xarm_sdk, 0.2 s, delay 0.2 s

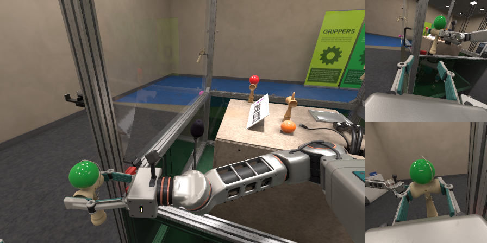R 558 45 996, 46 89 0, 89 -46 0, 68. L 517 222 903, 38 -92 -1, -92 -38 0, 75. Camera 185 -38 1314, 82 -38 -43, -42 -91 0
right.set_servo_cartesian([557.9, 45.1, 995.8, -40.8, -90.0, -76.3])
right.set_gripper_position(404)
left.set_servo_cartesian([517.0, 222.5, 903.0, -160.2, -89.4, -87.4])
left.set_gripper_position(440)

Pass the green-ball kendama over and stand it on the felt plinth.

right.set_servo_cartesian([571.6, -72.0, 1007.9, -171.7, -89.9, 42.8])
right.set_gripper_position(344)
left.set_servo_cartesian([509.3, 243.4, 904.1, -128.5, -89.7, -119.3])
